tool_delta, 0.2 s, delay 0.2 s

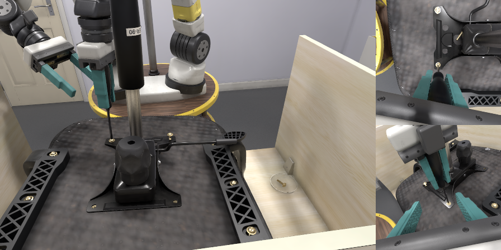R -276 277 606, 73 57 -38, -46 0 -89, 74. L -206 296 554, -5 100 -6, -13 -7 -99, 27. Camera 645, -1 56 83, 100 2 0

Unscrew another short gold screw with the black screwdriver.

R500500500 L500500494500501512473
